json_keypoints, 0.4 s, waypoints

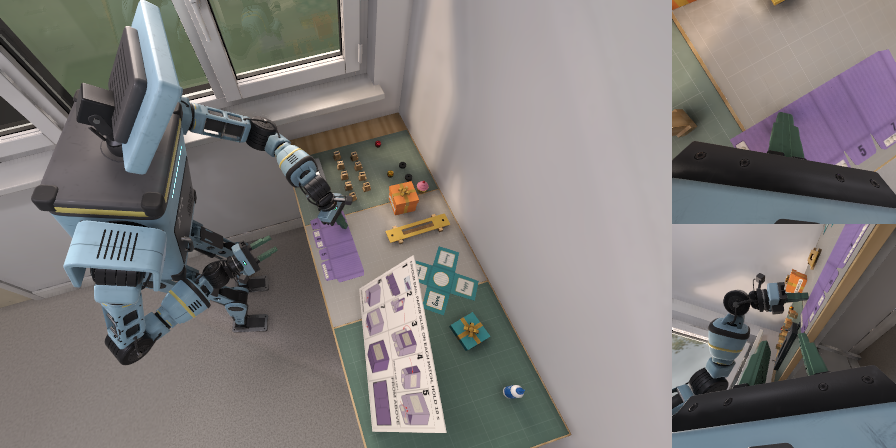R 308 -58 71, 89 45 1, 25 -48 -84, 40. L 573 16 21, 38 -23 -90, -52 -85 0, 0. Base. Camera 559 -600 1142, -1 49 -87, 99 -8 -6
{"right": {"points": [201.2, -112.0, 69.3, 300.8, -43.6, 95.9, 315.9, -72.3, 45.1]}, "left": {"points": [527.8, 43.4, 128.5, 567.8, 7.6, 20.7, 578.2, 24.6, 20.8]}, "base": [0.0, 0.0, 0.000]}

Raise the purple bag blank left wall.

{"right": {"points": [201.3, -112.1, 69.3, 300.9, -43.7, 95.9, 315.9, -72.3, 45.1]}, "left": {"points": [527.7, 43.3, 123.9, 567.5, 7.3, 16.1, 578.2, 24.7, 16.2]}}
